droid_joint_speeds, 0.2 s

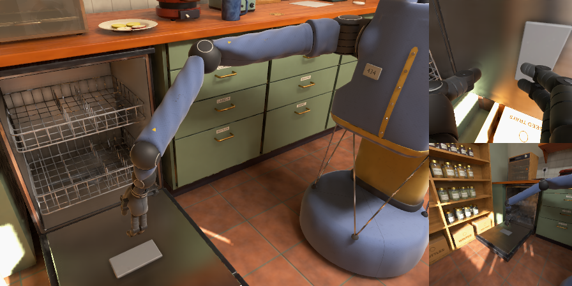R joints 87 24 -122 61 -63 -10 40, 985 -362 306, 19 -33 -92, 0 94 -34, 64, tips 0 -44 176, 15 43 178, -15 42 178. Torso joints 296. Camera 1193 523 1171, -47 -71 -52, -83 55 1

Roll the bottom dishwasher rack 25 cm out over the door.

[0.04, 0.19, 0.02, -0.10, -0.05, 0.01, -0.28, 0.58, 0.000, 0.000, 0.000, 0.000, 0.000, 0.000, 0.000, 0.000, 0.000, -0.012]
